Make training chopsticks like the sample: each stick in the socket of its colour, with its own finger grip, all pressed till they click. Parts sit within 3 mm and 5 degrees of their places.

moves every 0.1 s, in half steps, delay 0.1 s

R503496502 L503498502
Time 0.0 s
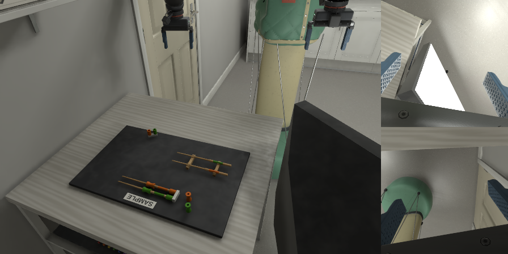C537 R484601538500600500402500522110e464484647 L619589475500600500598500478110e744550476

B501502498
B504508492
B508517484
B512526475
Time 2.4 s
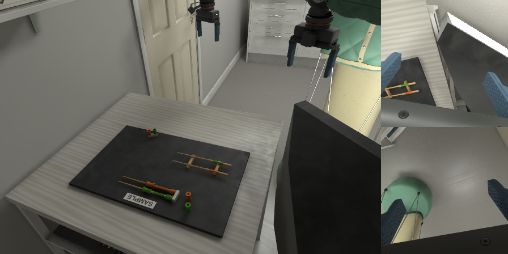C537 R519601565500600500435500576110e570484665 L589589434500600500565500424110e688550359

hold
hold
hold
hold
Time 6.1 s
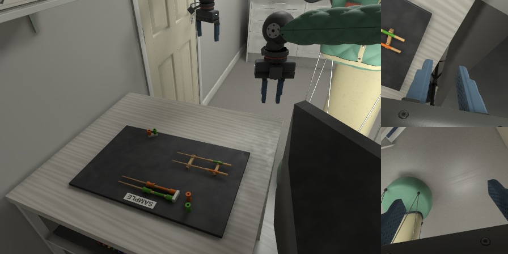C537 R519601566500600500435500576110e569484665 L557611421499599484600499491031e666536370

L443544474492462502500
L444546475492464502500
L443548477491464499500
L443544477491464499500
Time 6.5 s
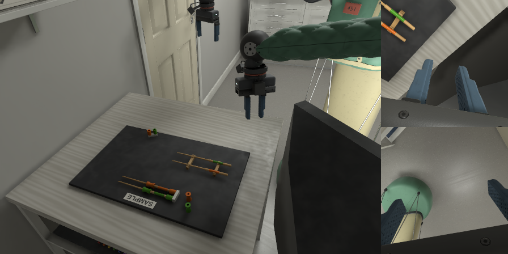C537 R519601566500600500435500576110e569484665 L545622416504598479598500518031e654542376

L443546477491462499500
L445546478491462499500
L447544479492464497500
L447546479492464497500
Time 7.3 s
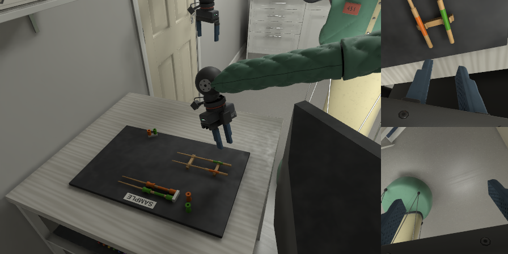C537 R519601566500600500435500576110e570484665 L521641407523594475575500567031e628557398

L461536483493464496500
L464534486496464495500
L473528490496468495500
L482522495496472495500
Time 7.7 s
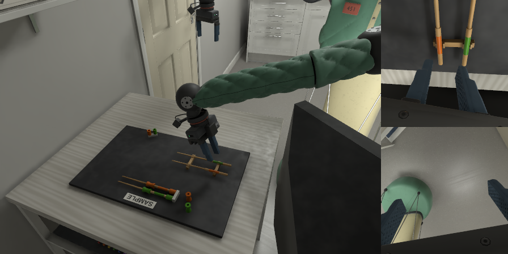C537 R519601566500600500435500576110e570484665 L512650404533592480554499584031e617567413

L491514496495478497500
L496510499497482498500
L501504498498488499500
L504504501500492500500
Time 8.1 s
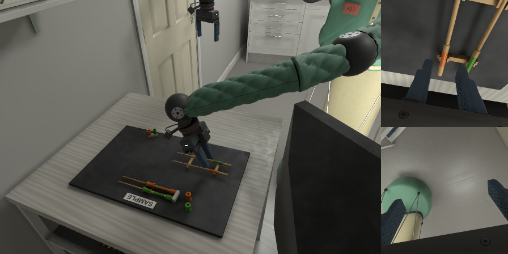C537 R519601566500600500435500576110e570483665 L509653403539591483541500591031e612571423

hold
L508500503500500500500
hold
hold
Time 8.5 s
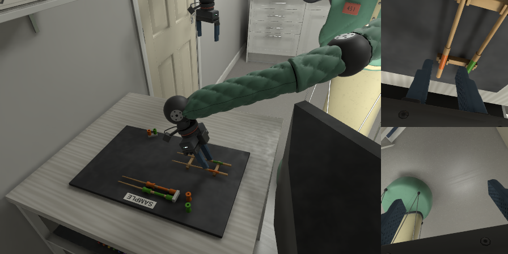C537 R519601566500600500435500576110e570484665 L509654403539591484539500592031e612572423

L507502500
L507510500
L507518500
L507522500
L509524501
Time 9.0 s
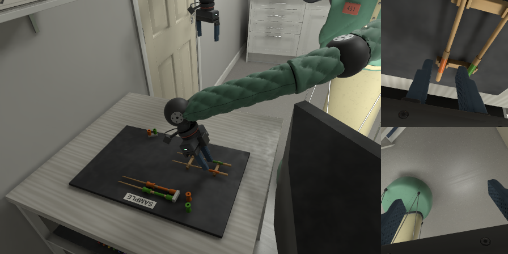C537 R519601566500600500435500576110e570484665 L509657403539591484539500592031e611574425

L509524501
L510520499
L509514501
hold
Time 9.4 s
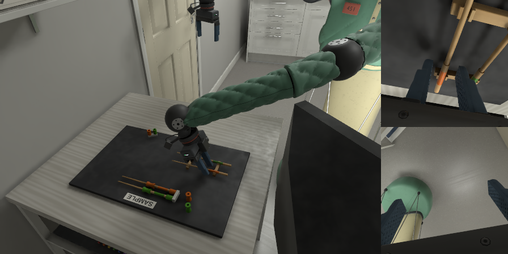C537 R519601566500600500435500576110e570484665 L510663403539591484539500592031e610578428

L508498503
hold
hold
L509496501500502500469
hold
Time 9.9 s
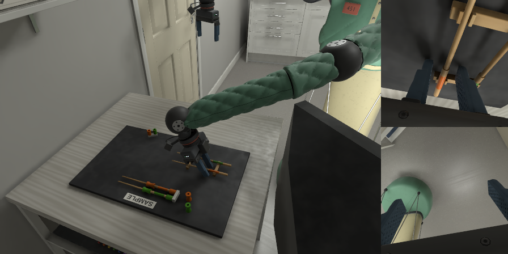C537 R519601566500600500435500576110e570483665 L509663403539591484539500592031e610578428

hold
hold
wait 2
L509492501499498502500
L508486503
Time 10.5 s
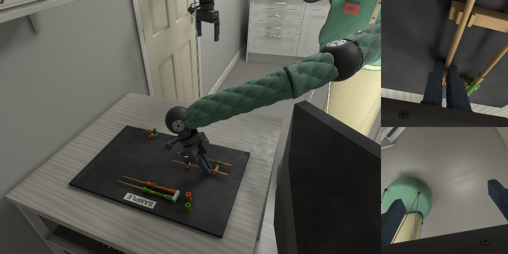C537 R519601566500600500435500576110e570484665 L509663403539591484539500592007e610578428

L502480504501494506500
L493474507503488509500
L483470511504482515500
L472468517507478519500
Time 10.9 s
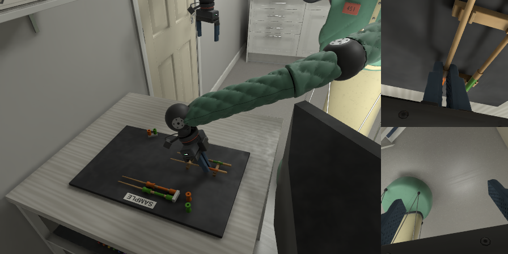C537 R519601566500600500435500576110e570483665 L507660403536592487534500594007e611575426

L464466522506476523500
L455462528507474526500
L452462528506474528500
L449462533504474529500
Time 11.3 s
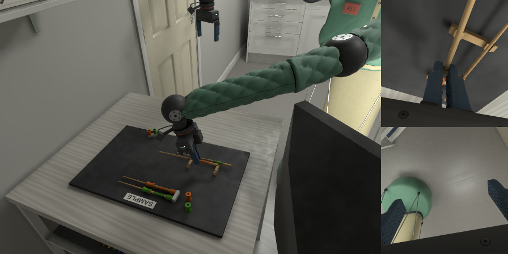C537 R519601566500600500435500576110e570484665 L498653408522598496517500599007e610572426

L450466536502474530500
L450468539502474530500
L448468542500474529500
L449468545500476529500
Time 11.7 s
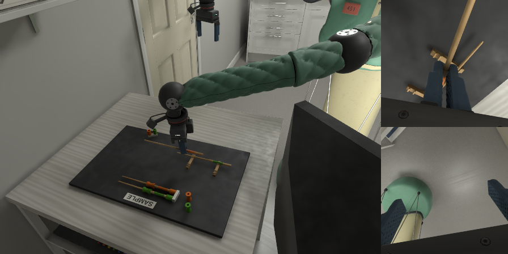C537 R519601566500600500435500576110e570483665 L486647415502600500498500600007e611568423

L449468548497476529500
L453470548496476531500
L456472552493476532500
L458474556493478532500
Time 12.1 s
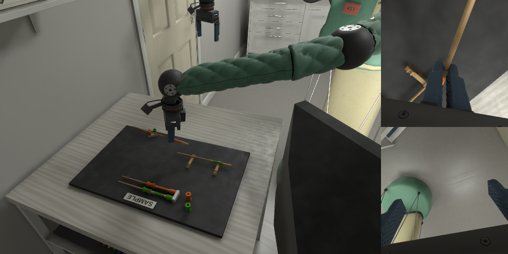C537 R519601566500600500435500576110e570484665 L475642425481598496480500598007e612565422

L460476557492478531500
L464478558492478531500
L468480563490480529500
L472482563487482530500
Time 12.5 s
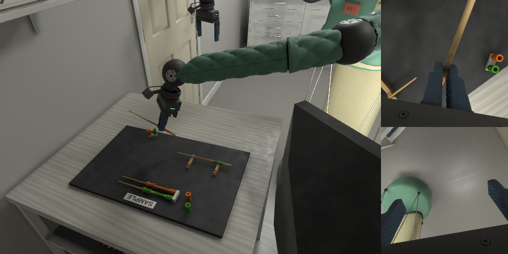C537 R519601566500600500435500576110e570484665 L466638437462591485464500593007e610561423

L475482567486482532500e474486550
L478484565486482532500
L484486571485486531500
L490490570483488532500
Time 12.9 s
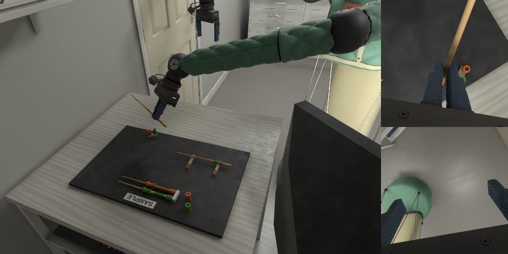C537 R519601566500600500435500576110e570483665 L460635451446579471453500588007e607555430

L492494574482492534500
L496496567481494533500
L500496562483498529500
L504498548485500526500
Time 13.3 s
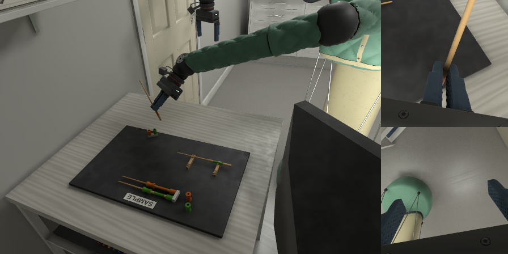C537 R519601566500600500435500576110e569483665 L458635466432560459448500586007e603554438

L506498535487500523500
L506498521488500518500
L503498509491500513500
L502500504494500508500
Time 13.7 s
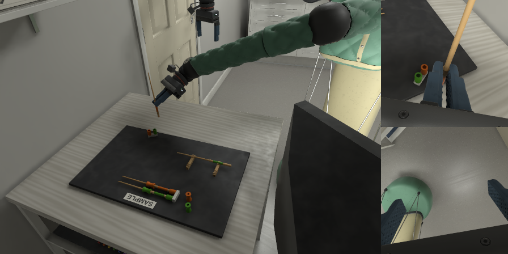C537 R519601566500600500435500576110e569483665 L458635472423545454449500586007e602556441

hold
L503498499499500502500
hold
hold
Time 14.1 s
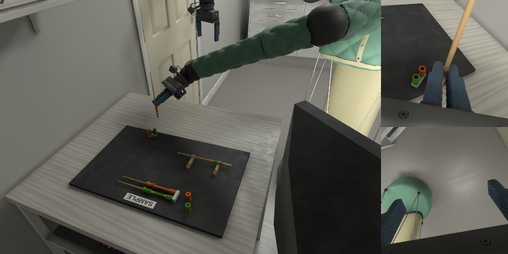C537 R519601566500600500435500576110e569483665 L458635472422542453449500586007e602557442

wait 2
L504496498
L507494497
L507492497
hold
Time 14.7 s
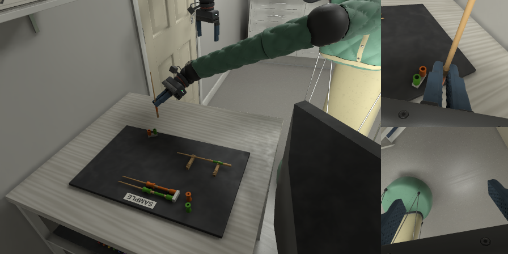C537 R519601566500600500435500576110e569483665 L458635472422542453449500586007e602556441

hold
L503496499
L498498492
L493498481
L487500470e494520520
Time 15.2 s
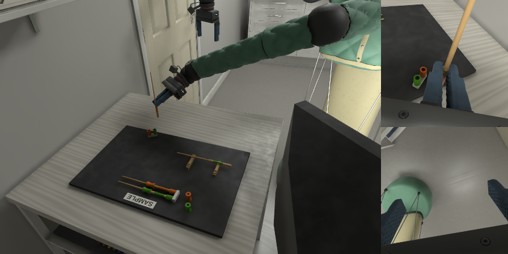C537 R519601566500600500435500576110e569483665 L457635471422542453449500586007e602557441

L482502462
L480504458
L481506456
L482506459
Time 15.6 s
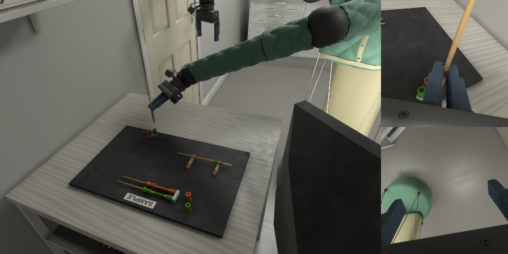C537 R519601566500600500435500576110e569483665 L453636463422542453449500586007e602559442

L486504467
L492504480
L498506489
L502506497
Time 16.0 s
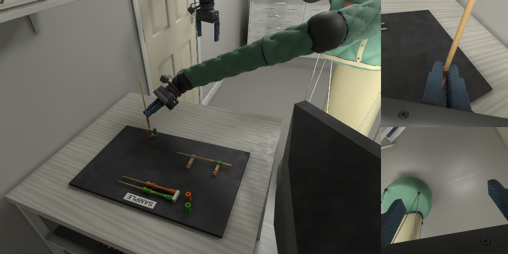C537 R519601566500600500435500576110e569483665 L450638457422542453449500586007e602562442

L504506498
L503504499
L503506499
L503504499
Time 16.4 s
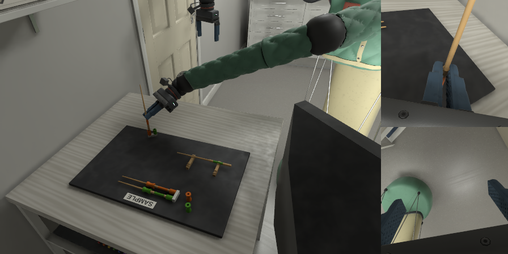C537 R519601566500600500435500576110e569483665 L449640457422542453449500586007e602564443

L506504499
hold
hold
hold
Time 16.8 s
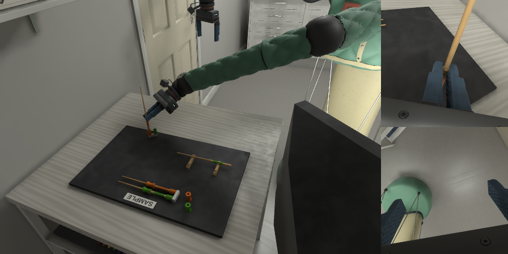C537 R519601566500600500435500576110e569483665 L449642457422542453449500586007e602565443

L503502499
L503508499
L504512501
L504514501502500501500
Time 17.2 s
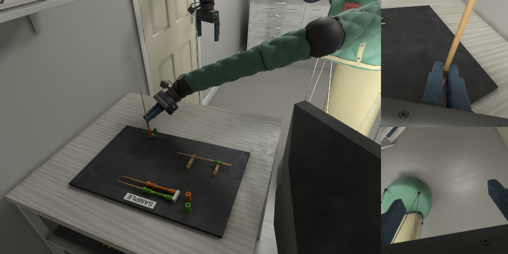C537 R519601566500600500435500576110e569483665 L449644457422542453449500586007e602566443

L504514501
L504512501
L504508501
L504512501
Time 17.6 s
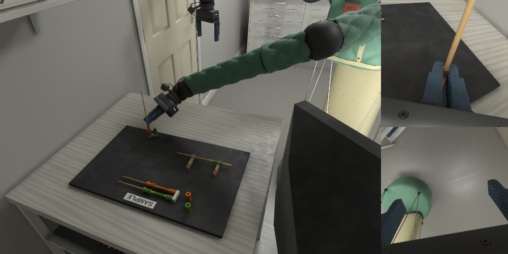C537 R519601566500600500435500576110e569483665 L449646457422541453448499586007e602568444

L503516499
L503516499
hold
hold
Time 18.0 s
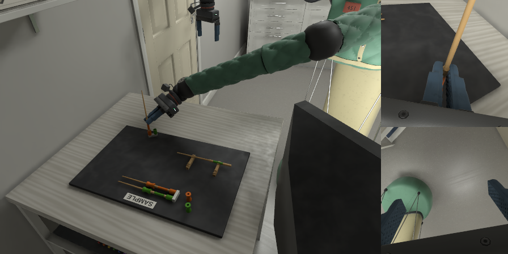C537 R519601566500600500435500576110e569484664 L449646457422541453448499586007e602569445

L503510499
L504506501
L504502501
Le494510523
L504500501
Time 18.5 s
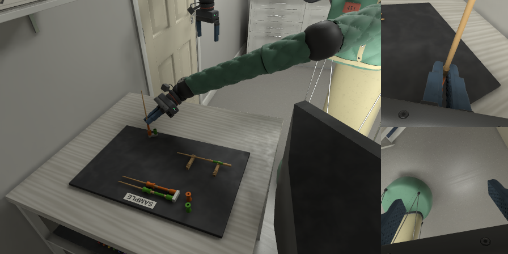C537 R519602566500600500435500576110e569484664 L449646457422542453448499586007e602568444

hold
hold
hold
L504494501500500500500
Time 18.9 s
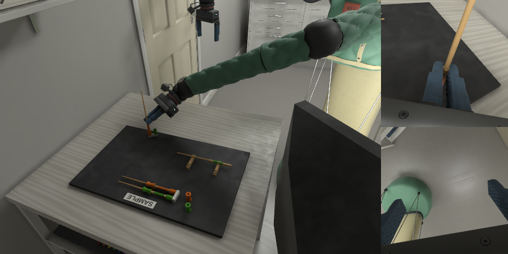C537 R519601566500600500435500576110e569484665 L449646457422542453449499586007e601567445

hold
hold
hold
L504496501500500500524
L504500501
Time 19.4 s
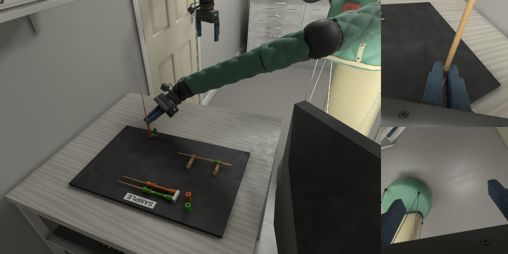C537 R519601566500600500435500576110e569483665 L449646457422542453448500586007e601567444

hold
hold
hold
hold
hold
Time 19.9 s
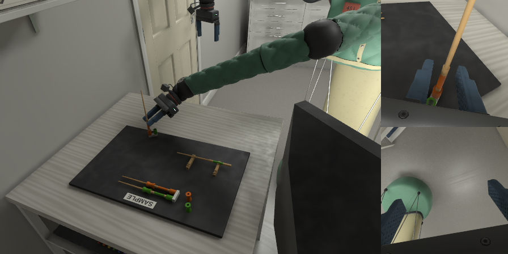C537 R519601566500600500435500576110e569483665 L449646457422542453448500586031e601567445

hold
L506498502
L514498504
L523498508
L536498507502498497500
L548500500503494495500
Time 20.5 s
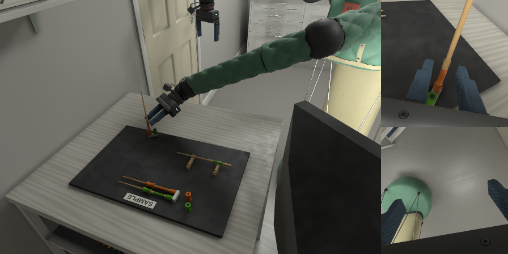C537 R519601566500600500435500576110e569483665 L453647458423543453448500585031e602566441

L553504485506490492500
L558510464508486488500
L561510437511482488500e514502464
L562510421512480486500e517498461
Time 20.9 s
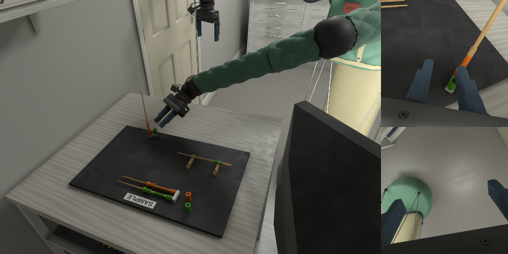C537 R519601566500600500435500576110e569483665 L464649452431551449440499580031e606563432

L560508410512480486500e523502455
L557508403512480486500e522508457
L555506402512478486500
L553502403511478488500
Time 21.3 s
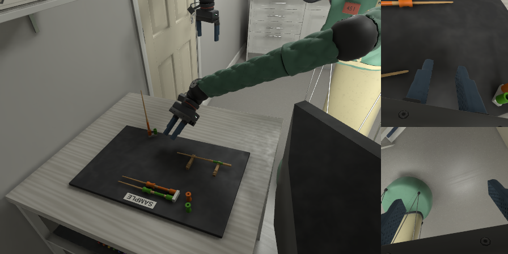C537 R519601566500600500435500576110e569484665 L476651432444561444429499571031e612560419

L550500399512480489500
L549498401514480490500
L548498402514480490500e521510468
L546496401514480490500e522508471
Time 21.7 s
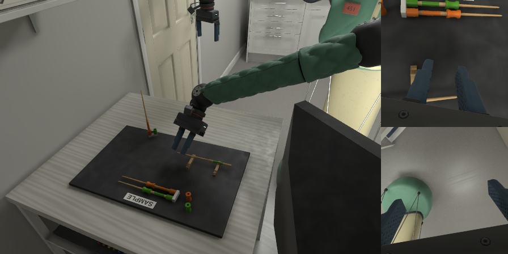C537 R519601566500600500435500576110e570484665 L485652412457570443420499559031e620559408

L545494403513480492500e517512475
L543494411513480492500
L536494423512482493500
L530494433512484493500
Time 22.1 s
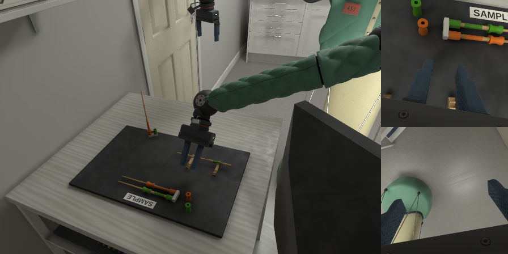C537 R519601566500600500435500576110e570484665 L493651393469578445412499548031e626559400

L522494449509488494500
L517496461505490496500
L510500478
L504500486
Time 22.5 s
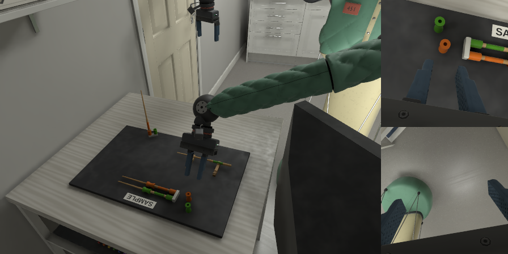C537 R519601566500600500435500576110e570484665 L496651385475581446409500541031e628560398

L503500495502500501500
hold
L504496501500500500500
hold
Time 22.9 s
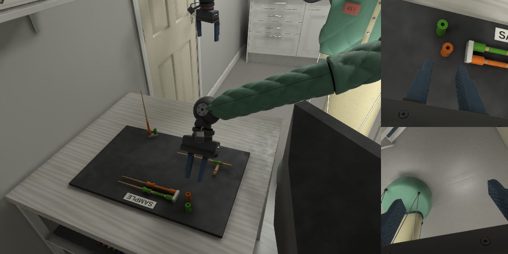C537 R519601566500600500435500576110e570484665 L497652384475581447409499541031e629560398

L501498498
L498504492
L496510485
L493514478
